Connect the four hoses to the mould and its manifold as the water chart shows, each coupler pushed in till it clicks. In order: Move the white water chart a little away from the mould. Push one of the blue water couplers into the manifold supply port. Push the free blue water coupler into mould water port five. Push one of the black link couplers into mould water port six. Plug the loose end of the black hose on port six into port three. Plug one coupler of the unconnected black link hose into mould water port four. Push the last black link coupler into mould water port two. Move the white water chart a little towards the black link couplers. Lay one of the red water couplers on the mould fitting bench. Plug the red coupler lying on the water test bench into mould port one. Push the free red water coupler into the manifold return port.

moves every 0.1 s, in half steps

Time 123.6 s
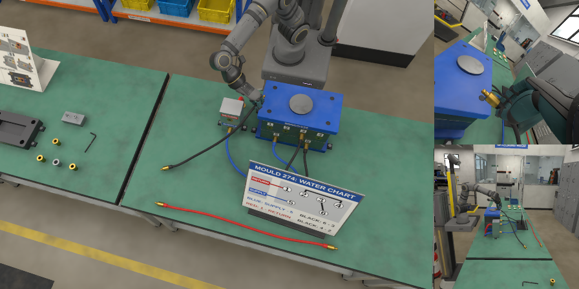C565 R521750400520598496570483431008t513526605i519548605m503546606e540696478

R586460397498518500500
R588470399498516500500
R588490407500504500500
R588512415500492502500
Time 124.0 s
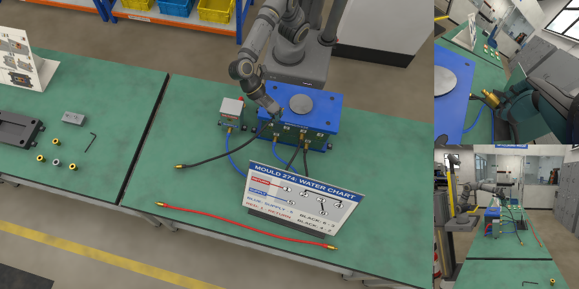C565 R536745384519598494564483425008t513526604i519548605m502546606e542697473

R585538430501476504500
R584558443501464506500
R580576454502456508500
R579586460504452507500
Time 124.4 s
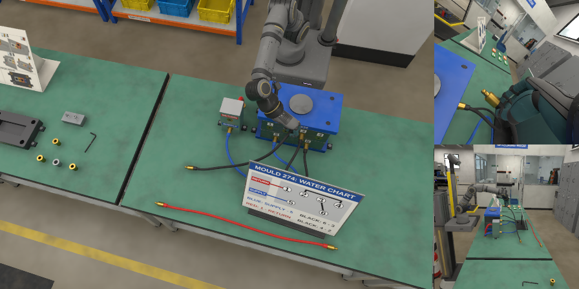C565 R550753374517599499576486437008t513526604i519548605m502546606e541703463

R580594462504452507500
R580596464503452505500
R581596466503452505500
R581596466503452505500
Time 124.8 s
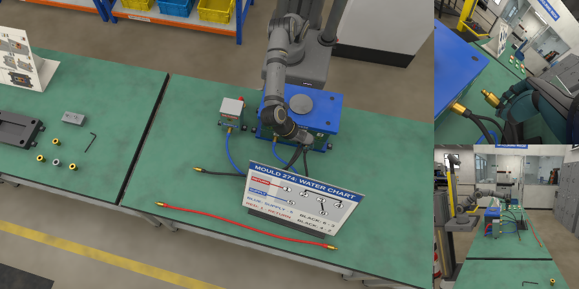C565 R563768368513599506591490460008t513526604i519548605m502546606e541714449

R575590469502454508500
R567580471501460506500
R545554482501474504500
R525528491500486502500
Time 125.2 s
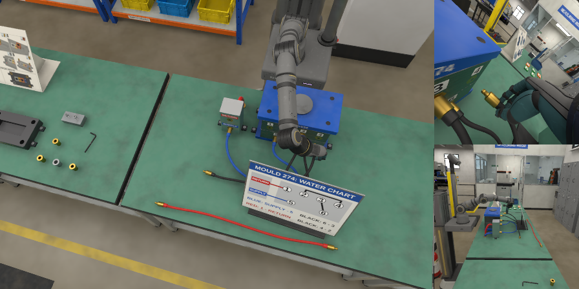C565 R574782363508599510598494483008t513526604i519548605m502546606e547729438

hold
hold
hold
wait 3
R497498503
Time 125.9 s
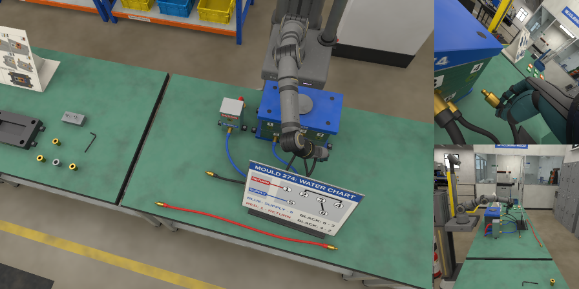C565 R575783362507599510599494485008t513526604i519548605m502545606e548731437

hold
hold
hold
hold
R498500502496506501500
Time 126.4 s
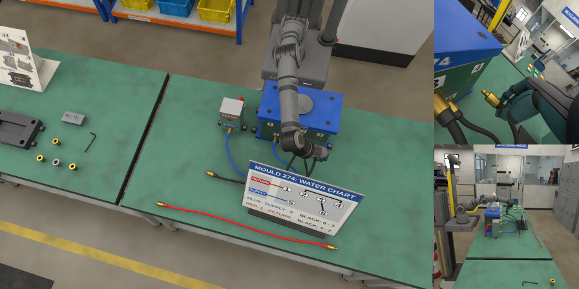C565 R575783363507599510599494485008t513526604i519548605m502545606e548730437

R499500504492514502500
R500500508490520502500
R501500512490522502500
R502500520492516502500
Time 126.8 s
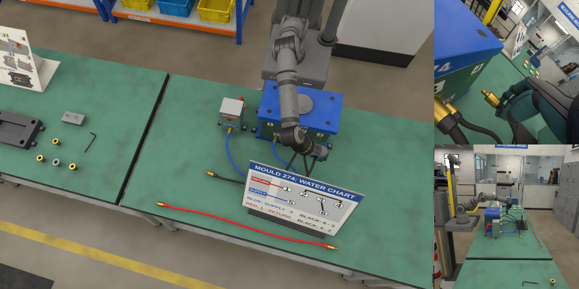C565 R575783363507600505597495476008t513526604i519548605m502545606e546723441

R504500526
R507500531
R507500531
R508498527
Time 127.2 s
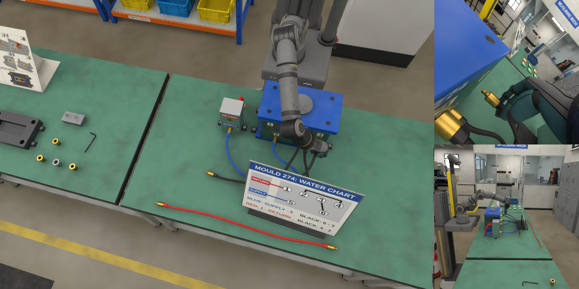C565 R576784368506600502596494472008t513526604i519548605m502545606e545716446

R505498521
R504498518
R501498516
hold
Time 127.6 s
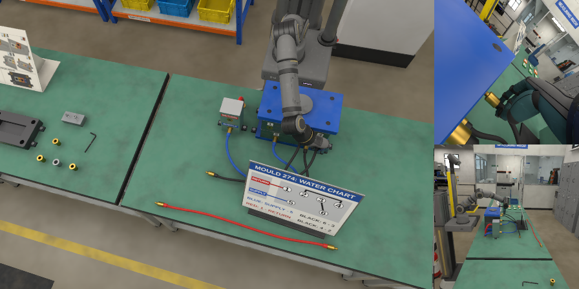C565 R577783371506600502596494472008t513526604i519548605m502545606e545713448

R501498506
hold
hold
hold
R502500508t504534484i497479490m502487493
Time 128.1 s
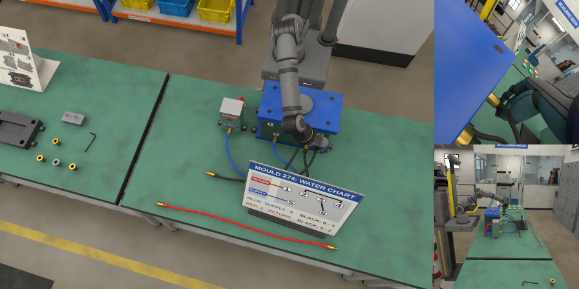C565 R577783371506600502596495472008t513526605i519548605m502545606e545713449

R503500514t504535483i497478489m502486492
R504500520t505536482i497477489
R505502521i498477488
R505500521
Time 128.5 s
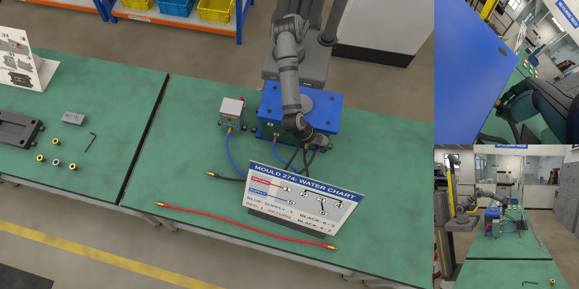C565 R577784373506600502596494472007t512527605i518548606m502545606e545711450

R507500523
R508500525
R508500525
R508500525
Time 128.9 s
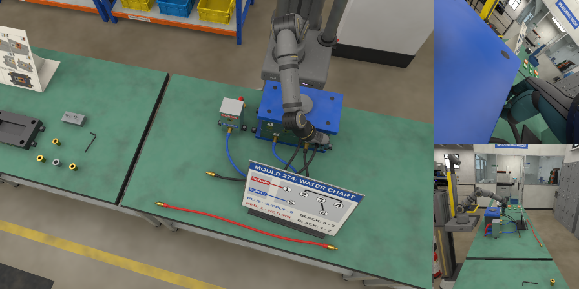C565 R578784375506600501596494472007t511527605i518548606m502545606e545710452

hold
R507502521
R506502519
R502502508
R499500496
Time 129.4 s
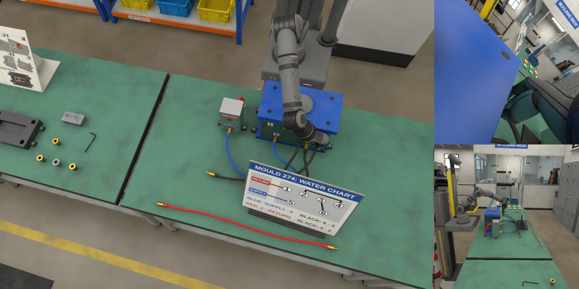C565 R578784375506600501596494472007t511527604i518548606m502546606e545710452

R499500494
hold
hold
hold
hold
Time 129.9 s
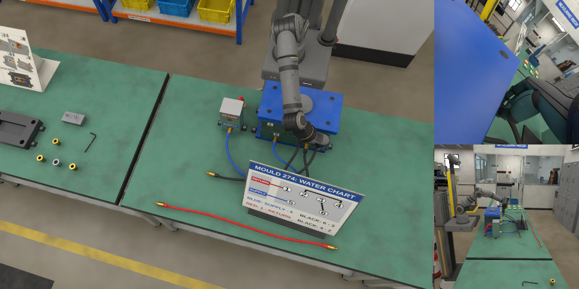C565 R578784374506600502596495472007t512527605i518548606m502545606e545711450

R497500497
R496500493
hold
R496500493
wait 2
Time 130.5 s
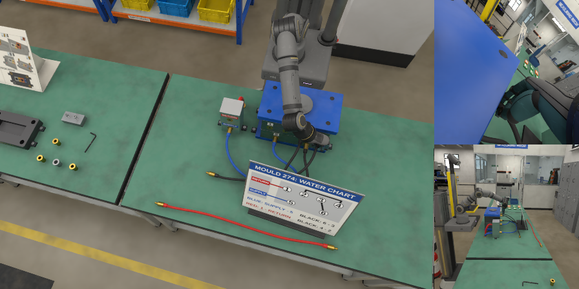C565 R578784374506600503596495472007t513526605i518548606m502545606e545712450

R498500498500500500500
hold
hold
hold
R498500498
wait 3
Ri498476488m502485492
